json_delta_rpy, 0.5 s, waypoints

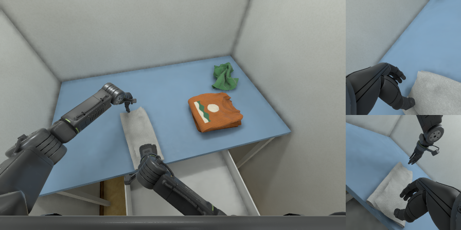R 348 109 876, 9 3 -100, 95 30 9, 29, tips 13 19 104, 17 60 106, 4 60 105, -10 60 103, -23 62 92. L 623 226 872, -8 0 -100, -100 0 8, 46, tips 13 -10 104, 18 -69 105, 3 -69 105, -10 -68 103, -23 -71 92. Base. Head 0 54. Camera 123 1 1499, 58 0 -81, 0 -100 0

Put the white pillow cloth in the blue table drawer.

{"right": {"position": {"x": 4.0, "y": 0.7, "z": -1.4}, "rotation": {"roll": -0.1, "pitch": 0.2, "yaw": 0.0}, "thumb": {"thumb_x": 0.0, "thumb_y": 0.1, "thumb_z": 0.0}, "index": {"index_x": 0.0, "index_y": 0.1, "index_z": 0.0}, "middle": {"middle_x": 0.3, "middle_y": -0.7, "middle_z": 0.1}}, "left": {"position": {"x": 3.5, "y": 0.5, "z": -2.7}, "rotation": {"roll": -0.1, "pitch": 0.2, "yaw": 0.0}, "thumb": {"thumb_x": 0.1, "thumb_y": -0.6, "thumb_z": 0.5}, "index": {"index_x": 0.0, "index_y": -0.2, "index_z": 0.0}, "middle": {"middle_x": 0.0, "middle_y": -0.1, "middle_z": 0.0}, "ring": {"ring_x": 0.0, "ring_y": -0.2, "ring_z": 0.0}}, "base": {"forward": 0.0, "left": 0.1, "turn_left": 0.0}}
